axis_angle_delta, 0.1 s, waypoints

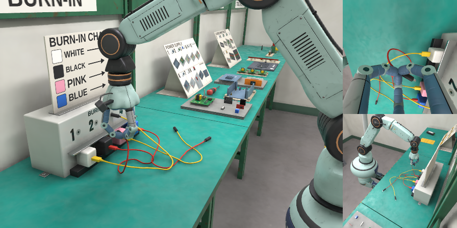R 489 -118 906, -3 3 -100, 64 -77 -5, 2, tips 0 -12 131, 7 1 135, -8 0 135. Base. Camera 351 603 1254, 1 -93 -36, -100 -2 3

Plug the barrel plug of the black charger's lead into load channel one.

position: 4.7 -0.1 -0.6; rotation: 0.02 0.03 1.00 25.8; gripper: 0.0; thumb: 0.0 0.0 0.0; index: -1.0 -0.2 -0.6; middle: 1.1 -0.1 -0.6
base: 0.0 0.0 0.0
